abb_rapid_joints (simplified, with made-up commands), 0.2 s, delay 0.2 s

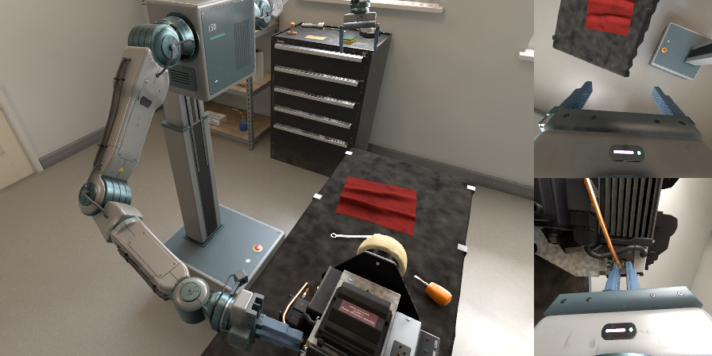R joints 6 46 74 140 -22 -15, 670 -580 188, 98 18 -6, 3 17 99, 10. L joints 6 104 125 -70 71 -41, 429 403 424, 19 -23 -96, -95 -29 -12, 110. Torso joints 778. Camera 775 -855 776, -41 69 -60, 86 51 0
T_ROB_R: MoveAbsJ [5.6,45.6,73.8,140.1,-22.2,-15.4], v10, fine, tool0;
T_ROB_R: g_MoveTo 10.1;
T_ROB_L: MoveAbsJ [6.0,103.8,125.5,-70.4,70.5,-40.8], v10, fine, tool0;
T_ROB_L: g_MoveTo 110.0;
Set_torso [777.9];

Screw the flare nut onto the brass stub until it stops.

T_ROB_R: MoveAbsJ [5.4,45.1,74.3,139.8,-20.8,1.2], v20, fine, tool0;
T_ROB_R: g_MoveTo 25.1;
